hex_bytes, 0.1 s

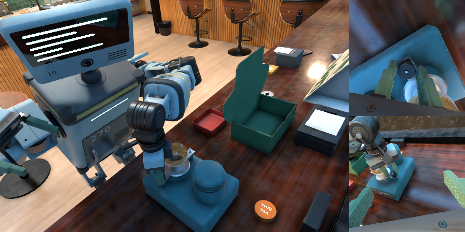R -347 328 365, 89 42 -15, -19 7 -98, 110. L -102 516 417, 0 100 -1, -6 1 100, 31. Base. Camera 650, -7 60 80, 99 12 0

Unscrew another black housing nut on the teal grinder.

800800800800800800000800800800800800800B84800800800
